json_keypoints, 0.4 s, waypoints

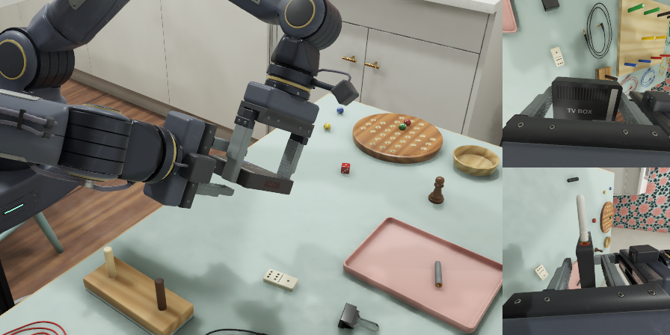R 552 244 163, 2 84 -54, -10 54 84, 48. L 585 265 157, 10 -54 -84, -3 -84 54, 99. Camera 1053 -190 606, -61 57 -55, 69 73 0
{"right": {"points": [549.5, 142.6, 227.9, 555.6, 225.7, 135.2, 548.8, 261.9, 191.8]}, "left": {"points": [573.1, 329.4, 257.6, 583.1, 214.6, 189.2, 586.9, 315.4, 125.0]}}

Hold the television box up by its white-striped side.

{"right": {"points": [549.3, 141.8, 227.9, 553.5, 235.6, 152.0, 550.7, 250.4, 175.1]}, "left": {"points": [573.1, 329.6, 258.1, 583.2, 218.9, 187.0, 586.6, 311.3, 128.1]}}
